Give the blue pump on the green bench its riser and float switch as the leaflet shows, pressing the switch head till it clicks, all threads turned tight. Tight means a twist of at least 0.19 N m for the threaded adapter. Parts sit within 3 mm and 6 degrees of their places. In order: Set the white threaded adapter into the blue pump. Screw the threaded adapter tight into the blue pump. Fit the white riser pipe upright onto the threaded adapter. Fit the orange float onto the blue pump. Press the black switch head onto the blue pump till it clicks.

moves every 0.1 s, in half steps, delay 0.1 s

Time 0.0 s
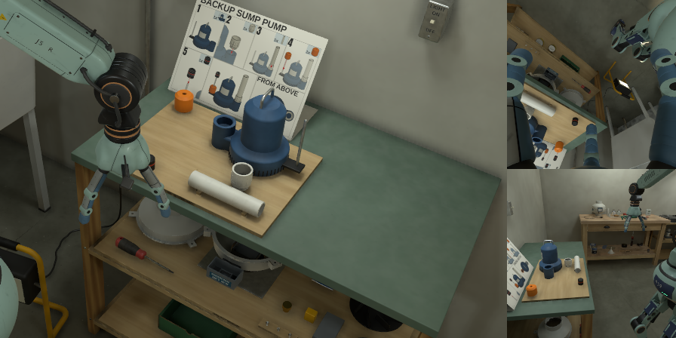C541 R470710469501600500404501528142t500418647i571541647m429541647e392609473

hold
B501499500
B503495501
B506490501
B509485502
B512480503
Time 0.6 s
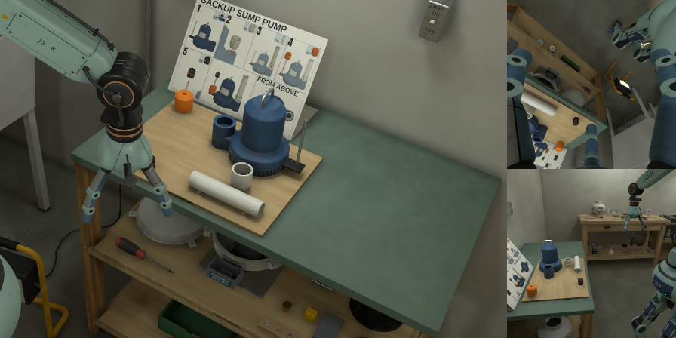C541 R472710470501600500404501528142t500418647i571541647m429541647e394609473

B514476503
B516472504
B518470504
B520467504
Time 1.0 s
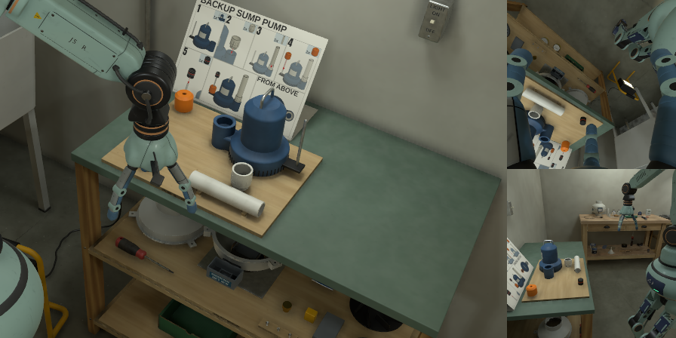C541 R483710474501600500404501527142t500418647i571541647m429541647e405609476

B521465505
B522463505
B522463505
B522463505
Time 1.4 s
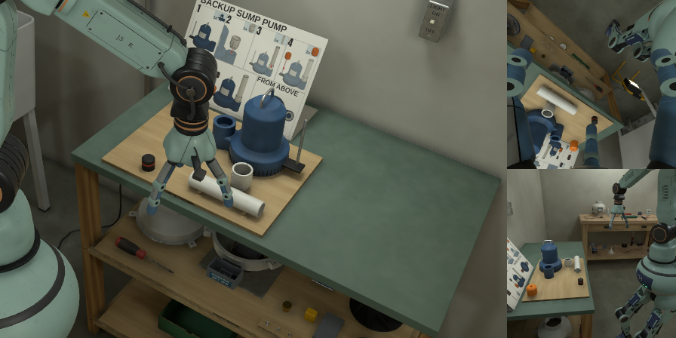C541 R500710479501600500403501526142t500418647i571541647m429541647e422609481

B521465505
B520467504
B519468504
B518470504
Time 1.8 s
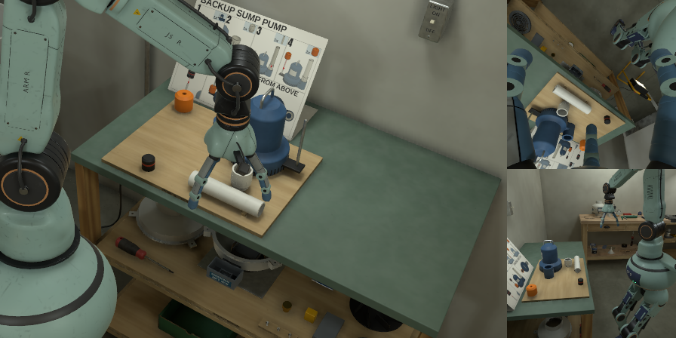C541 R518710486501600500403501524142t500418647i571541647m429541647e440609486

B516474504
B513478503
B511482502
B508487502
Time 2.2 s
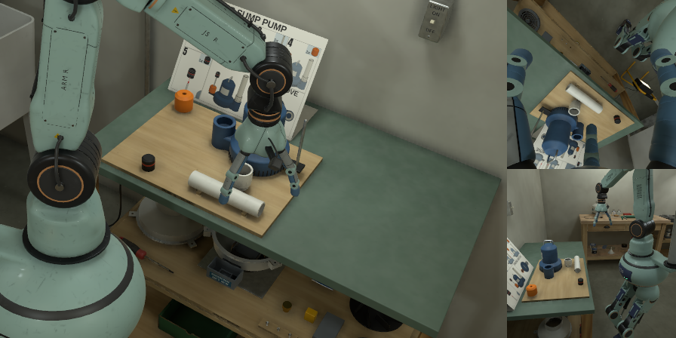C541 R531710491501600500403501523142t500418647i571541647m429541647e453609490

B505491502
hold
hold
hold
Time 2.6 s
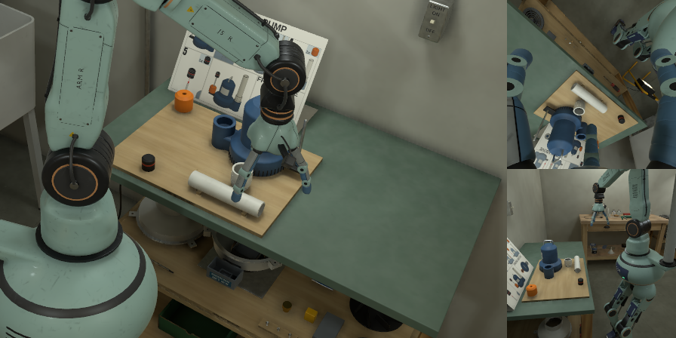C541 R536710492500600500403500523142t500418647i571541647m429541647e457609491

hold
hold
hold
hold
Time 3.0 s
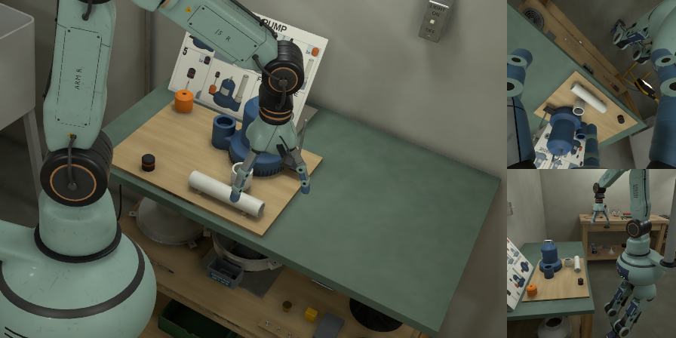C541 R535710492501600500403501523142t500418647i571541647m429541647e457609491

R497502525500508500500t500504500i496498500m504498500
R496508552500516500500t500512500i490494500m510494500
R495526573500526500500i490494500m510494500
R493542585500536500500t500509499i491495499m509495499
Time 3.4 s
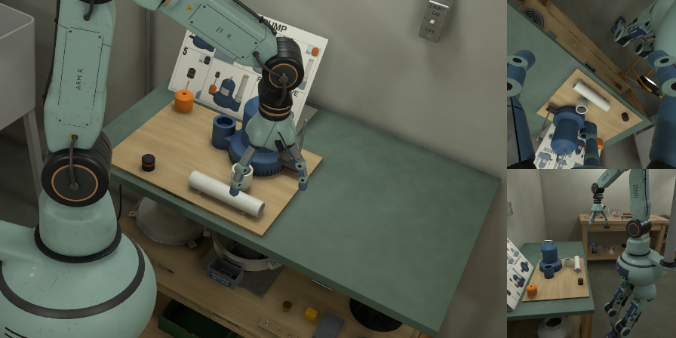C541 R535711497501600500404501528136t500424647i566538647m434538647e457609491

R493554591500544500500t500506500i491495500m509495500
R492556593502548501500t500506500i490495500m510495500
R492558593503552499500t500506500i490494500m510494500
R493556589503554499500t500507500i490494500m510494500
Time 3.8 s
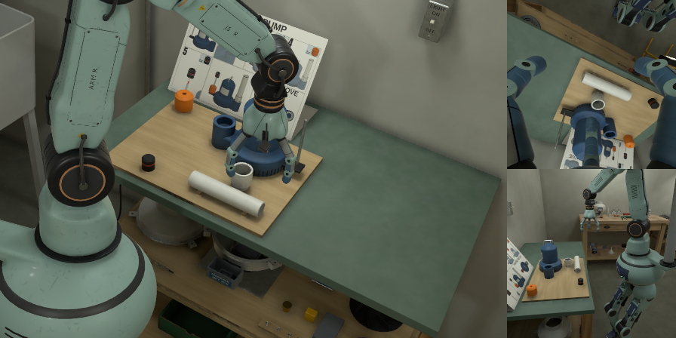C541 R533721517500600499417501556110t500435647i553531647m447531647e464611496

R491558590502558501500t500507500i496498500m504498500
R491560588502558501500t500508500i496498500m504498500
R493562589501558498500t500508500
R493562589501556498500t500505500i488493499m512493499
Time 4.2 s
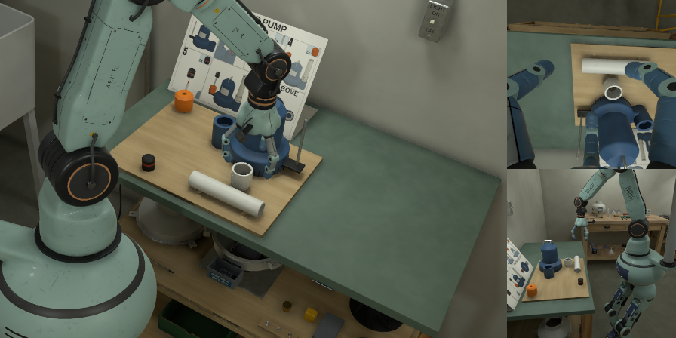C541 R531734536500600499448501585091t500444647i545526647m455526647e473615505

R493562589503552499500t500501500i499499500m501499500
R494564587503548499500t500506499i494496499m506496499
R494568581502544501500t500502500i505503500m495503500
R495568573502538501500
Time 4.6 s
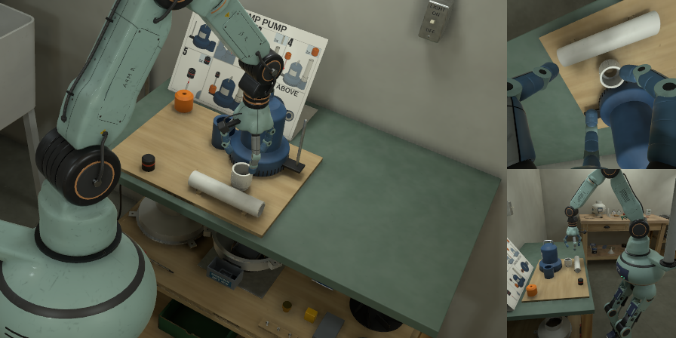C541 R530747555501600499484501599078t500449646i539523646m461523646e482623518

R496558552503526499500
R499544527503516499500t500499500i502501500m498501500
R500524511
hold
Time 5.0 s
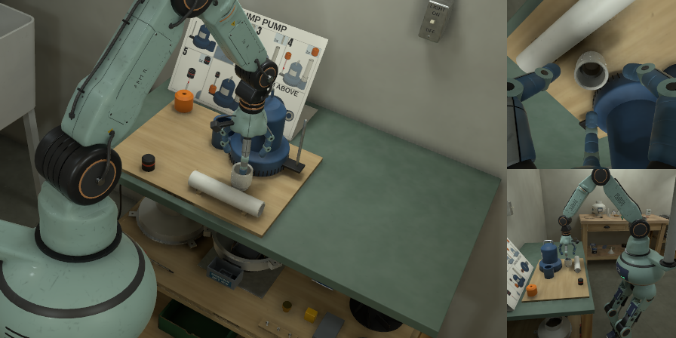C541 R529759567500600499505501600084t500450647i543525646m457525646e487631528

hold
R500500500
R500504500t500505500i496497500m504497500
R499524496
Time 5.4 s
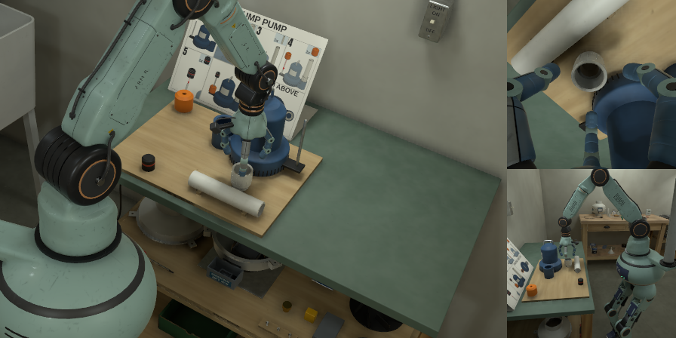C541 R529760567500600500506500600084t500450647i543525646m457525646e488632528

R498544493t500505500i496497500m504497500
R500550494t500505500i496498500m504498500
R499546496t500505500i496498500m504498500
R501528498t500505500i496498500m504498500
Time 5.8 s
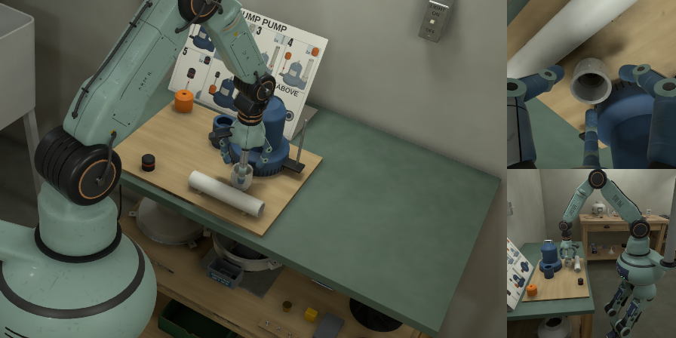C541 R529768566500600500506500600073t500456647i539522646m461522646e491636531

Rt500505500i496498500m504498500
Rt500505500i496498500m504498500
Rt500505500i496498500m504498500
Rt500505500i496498500m504498500
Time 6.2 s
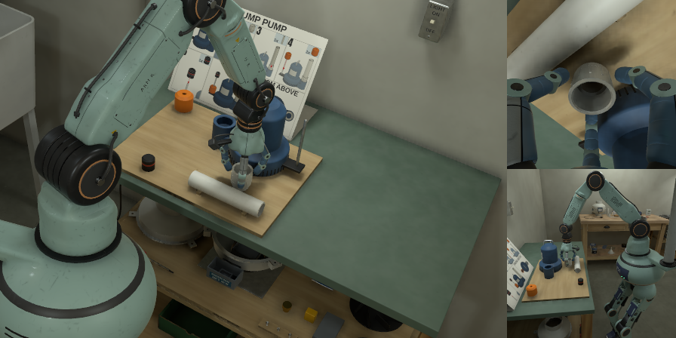C541 R529772566500600500506500600062t500462647i534520647m466520647e492638533

Rt500505500i496498500m504498500
Rt500505500i496498500m504498500
Rt500505500i496498500m504498500
Rt500500499i500499500m504497500
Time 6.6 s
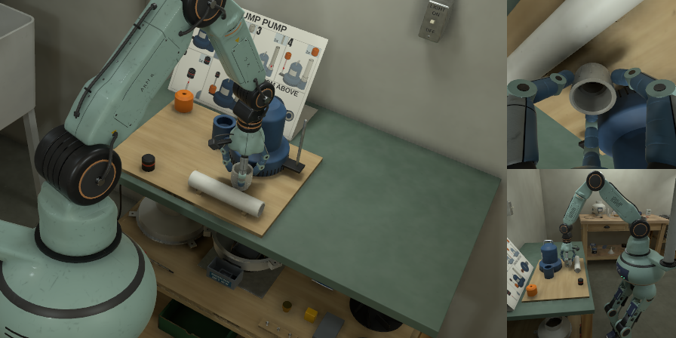C541 R529772566500600500506500600051t500469647i530518647m471517647e492638533

Rt500502499i497498499m502498499
Rt500506498i493495498m506496498
Rt500510497i488493496m510495496
R498496499t500510497m511494496
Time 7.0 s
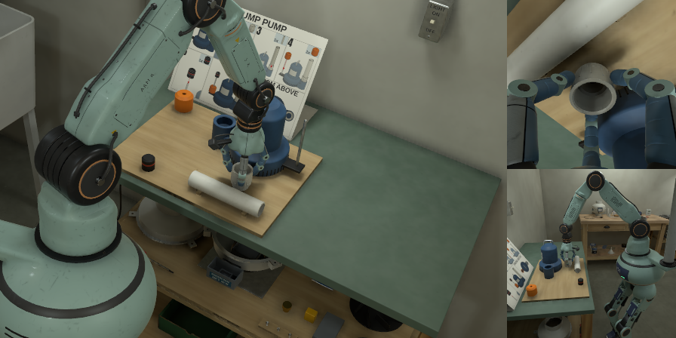C541 R529772566500600500506500600049t500469646i529517647m472516646e492638533

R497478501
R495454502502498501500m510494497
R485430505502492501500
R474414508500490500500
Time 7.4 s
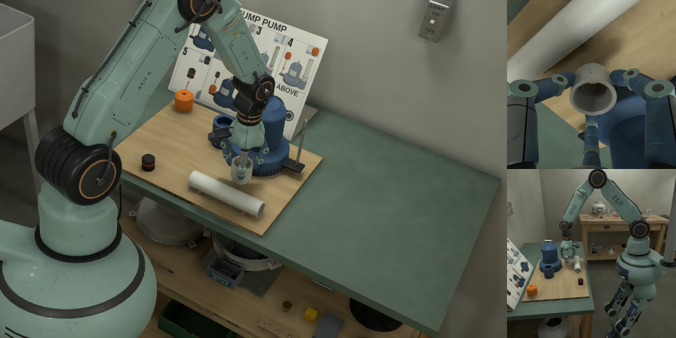C541 R528765566500600501504499600048t500470646i529517646m472516646e490635530

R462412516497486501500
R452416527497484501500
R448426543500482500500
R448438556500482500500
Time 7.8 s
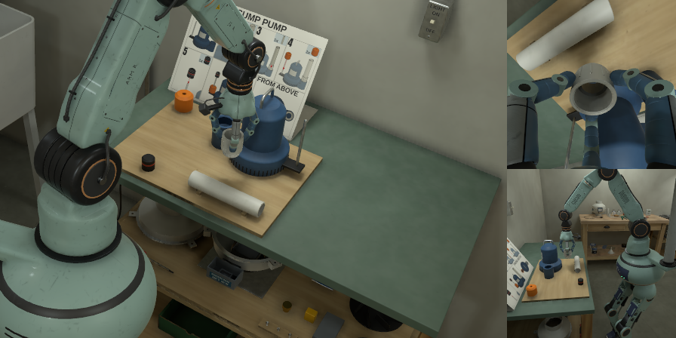C541 R519746571500600500494500600048t500470646i529517646m472516646e479625524

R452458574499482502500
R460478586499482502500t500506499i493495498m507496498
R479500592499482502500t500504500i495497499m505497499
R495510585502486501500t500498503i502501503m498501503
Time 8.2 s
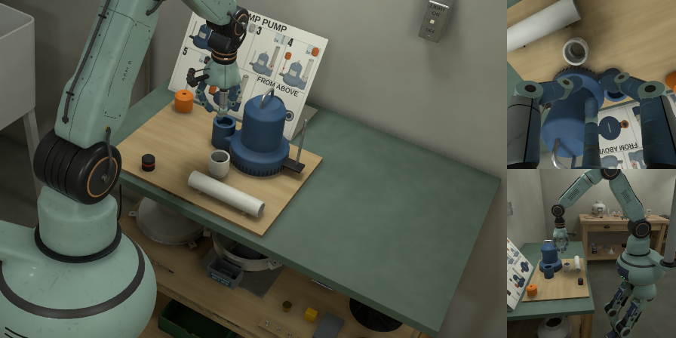C541 R509738587500600500480500598024t500480644i518510643m483510643e473624526

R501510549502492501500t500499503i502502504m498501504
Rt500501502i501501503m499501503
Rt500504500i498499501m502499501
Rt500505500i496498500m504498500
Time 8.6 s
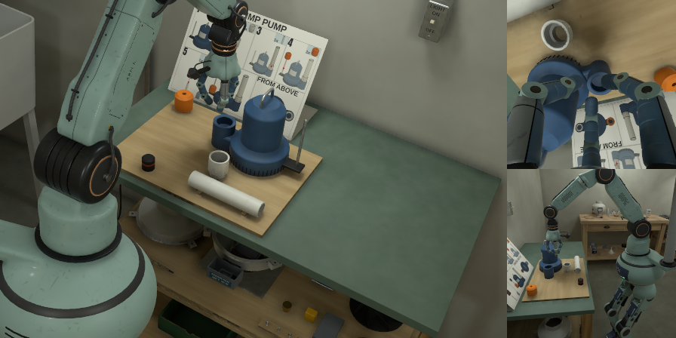C541 R509740596500600500475500597026t500480647i519511647m482511647e474629533

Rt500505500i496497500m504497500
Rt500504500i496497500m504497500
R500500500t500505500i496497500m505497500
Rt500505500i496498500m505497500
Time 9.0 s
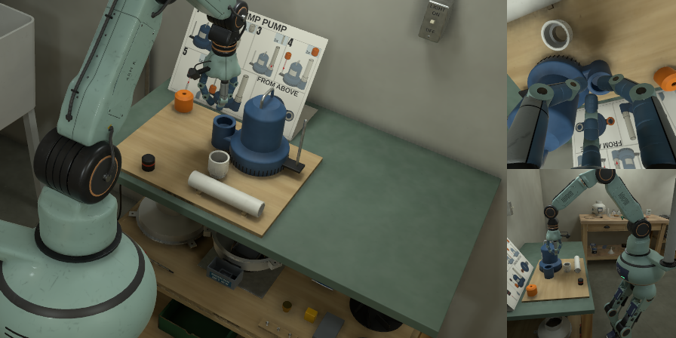C541 R509740596500600500475500597015t500486646i514508647m486508647e474629533

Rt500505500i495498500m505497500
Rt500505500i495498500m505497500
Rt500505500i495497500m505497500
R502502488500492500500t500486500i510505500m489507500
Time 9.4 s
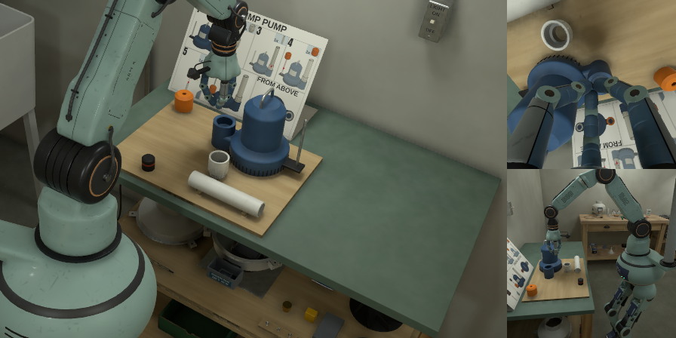C541 R509740596500600500475500597002t500492647i509506647m492504647e474629533

R505508470500480500500t500474500i521512500m478513499
R510520450500462500500t500464499i530518499m469518499
R512540436500444500500t500473500i525514500m475514500
R513556435500434500500
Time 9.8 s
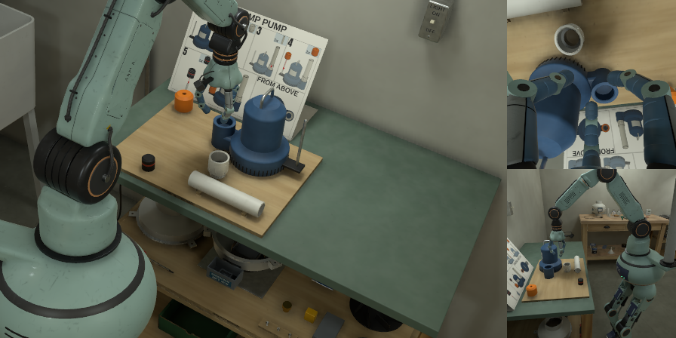C541 R511745586500600500450500586066t500458647i535520647m465520647e475627530

R512564436500434500500t500494500i507504500
R509558452500446500500
R505548470498464499500
R503530486498482499500
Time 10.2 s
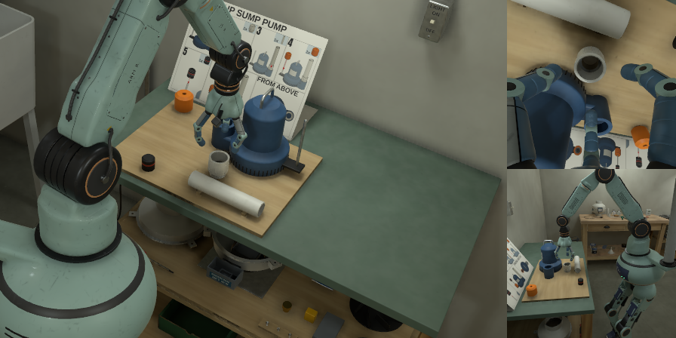C541 R513756576500600500422499562080t500452647i541524647m459523647e478628530

R501512496
R501504498500498500500
hold
hold
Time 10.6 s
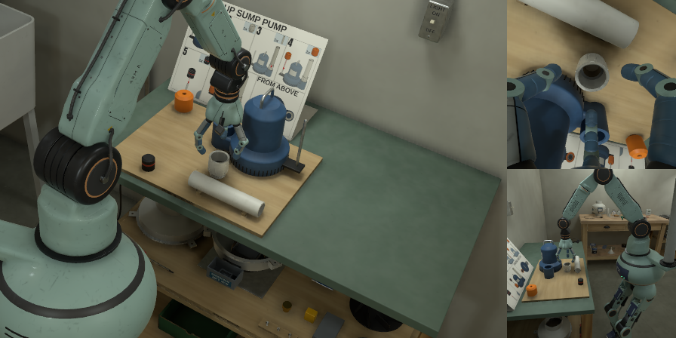C541 R514759575500600500418500558080t500452647i542524647m459524647e480630531

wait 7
R499516502t500505500i496497500m505498500
R499534504
R499544504t500505500i496497500m504498500
R499544502t500505500i495498500m505497500
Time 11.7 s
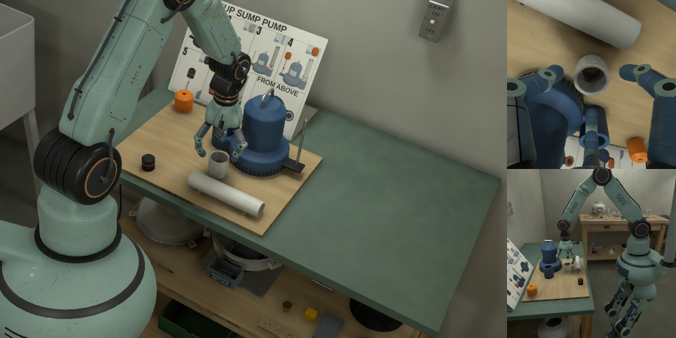C541 R513762576500600500418500558073t500455647i539522647m462522647e481632533

R500538500t500505500i495498500
R500530500t500506500i495498500m505497500
R500518500t500506500i495497500m505497500
Rt500506500i495497500m505497500
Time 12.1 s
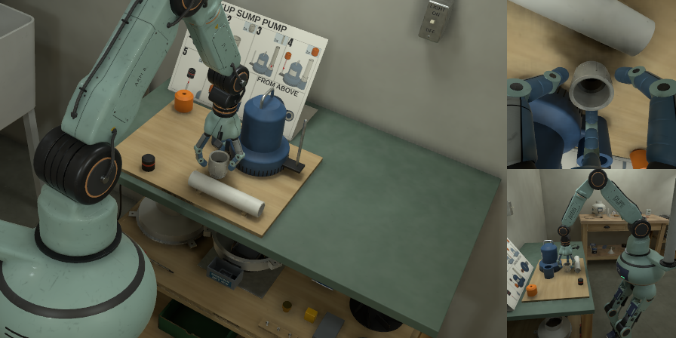C541 R513771576500600500418500558062t500461647i534520647m467520647e484637537

Rt500506500i495497500m505497500
Rt500506500i495497500m505497500
Rt500501500i495497500m505497500
Rt500503498i496497498m504497498
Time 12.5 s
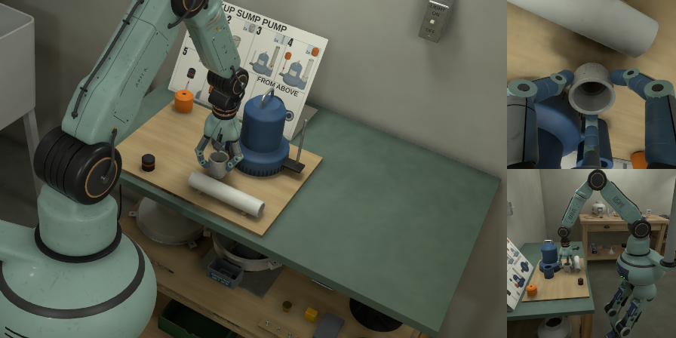C541 R513771576500600500418500558050t500468647i529517647m472517647e484637538

Rt500507498i492495497m508495497
Rt500511496i488493495m512493495
hold
Rt500510497
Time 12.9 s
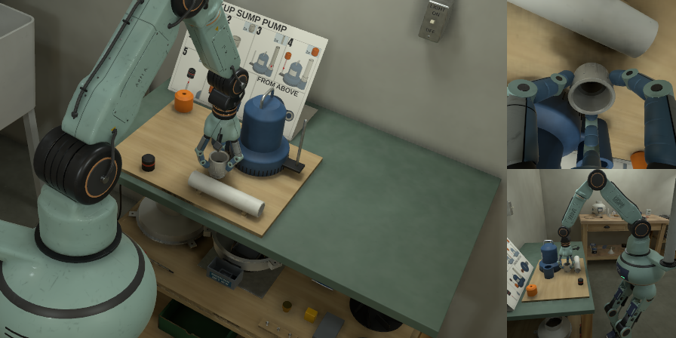C541 R513772576500600500418500558047t500469646i528516647m473516647e484637538

R500496500
R499478502500504500500
R501456504500508500500
R502434513500518500500
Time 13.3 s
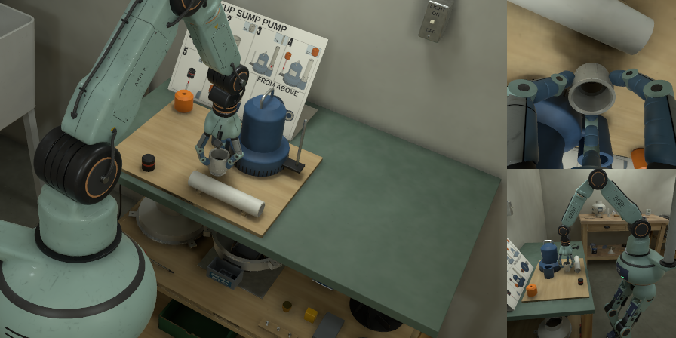C541 R513768576500600500419500559047t500469646i528516646m473516647e483636537

R502420524500528500500
R503422546500536500500
R503434563500540500500
R503446580500542500500
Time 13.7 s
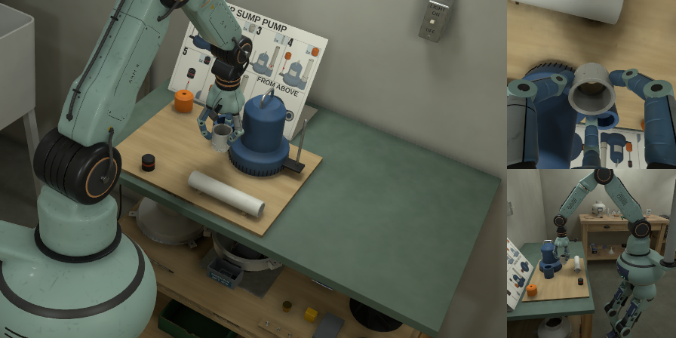C541 R514752583500600500435500576047t500469646i528516646m473516647e478630532

R505458585500542500500
R505474587500538500500
R505490580500532500500
R503508561500524500500
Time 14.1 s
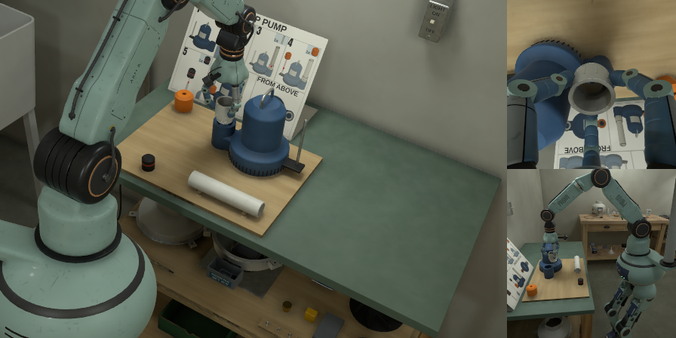C541 R515744601500600500460500591047t500469646i528516646m473516647e478634537

R502520535500514500500
R502516513
hold
R498500499503500499500
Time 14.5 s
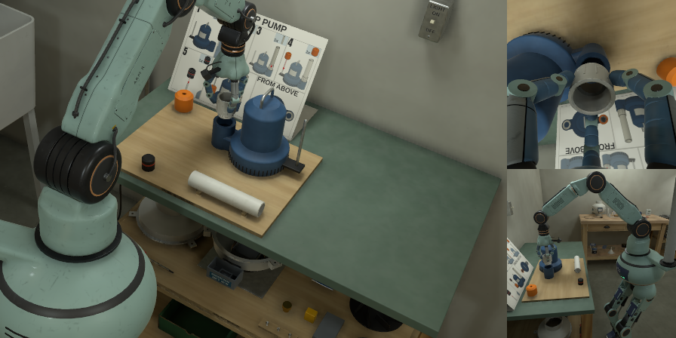C541 R515747608500600499468501595047t500469646i528516646m473516647e479640543

hold
R500500500
R502502501
R501512503499500502500
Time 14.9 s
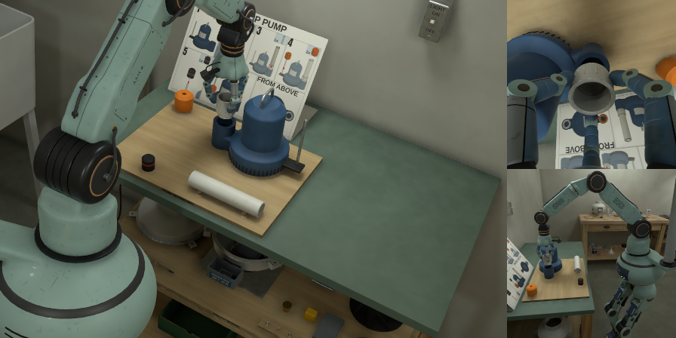C541 R515747608500600500468500595047t500469646i528516646m473516647e479640543

R501524503
R501528503
R499522502
R500518500502502501500
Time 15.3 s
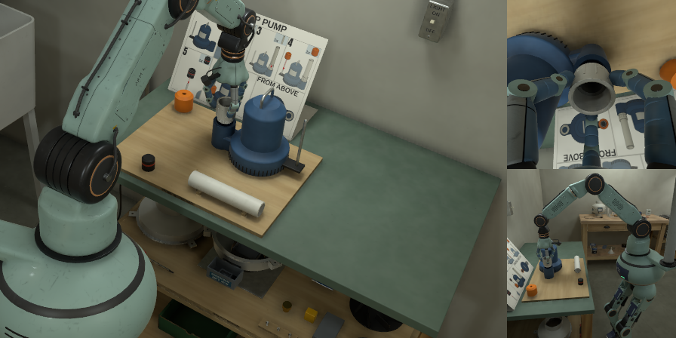C541 R515752609500600500468500595047t500469646i528516646m473516647e480642545

R500516500500508500500
R500510500500526500500
R500504500501544498500
R500500500498550493500
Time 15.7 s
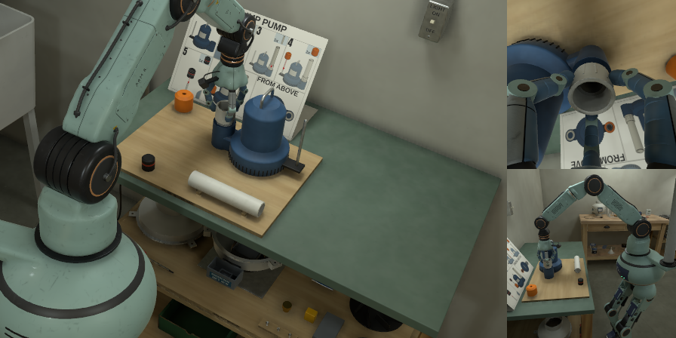C541 R515755609499600500482500598047t500468646i528516646m473516646e481644546

R497500501496546488500
R497500501493542483500
R497500501492540480500
R497500501493538478500
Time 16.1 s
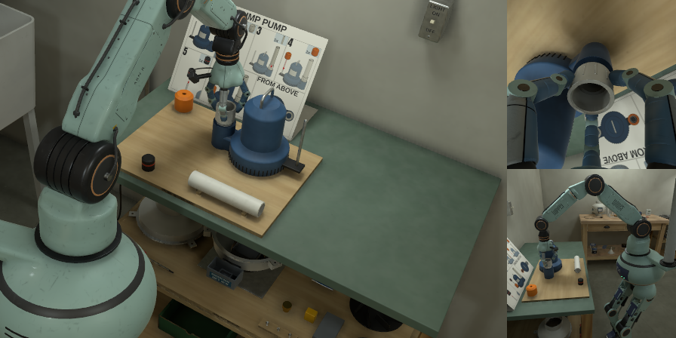C541 R515755609508600496516503599047t500468647i528515646m473516647e479643547

R497498501496536477500
R497498501499540474500i490494498m511493496
R497500501499550472500
R499500502507568475500
